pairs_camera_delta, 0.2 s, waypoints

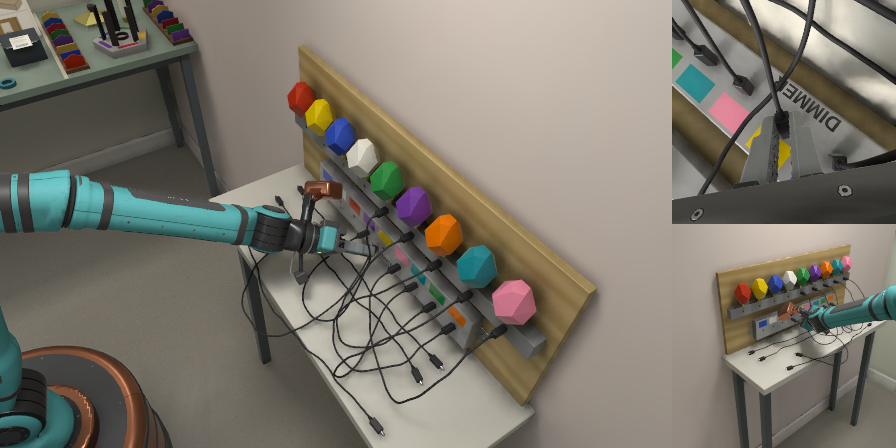R 68 59 1132, 93 22 31, -34 13 93, 11. Camera 1761, 0 -69 -72

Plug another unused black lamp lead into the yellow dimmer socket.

position x=+10 y=-5 z=+5 rotation rx=+0.2 ry=-0.2 rz=-1.1 grip=-11
